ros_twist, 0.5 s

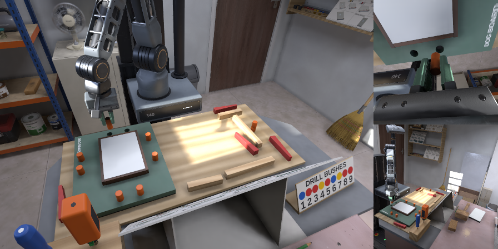R 279 -214 955, 0 1 -100, 0 -100 -1, 18. Base. Camera 932 -168 1420, -72 28 -63, 35 94 1

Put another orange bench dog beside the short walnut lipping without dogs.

twist: {linear: {x: -0.005, y: -0.011, z: -0.022}, angular: {x: 0.00, y: 0.00, z: 0.00}}
gripper: {position: 0.012}
cmd_vel: {linear: {x: 0.000, y: 0.000}, angular: {z: 0.000}}
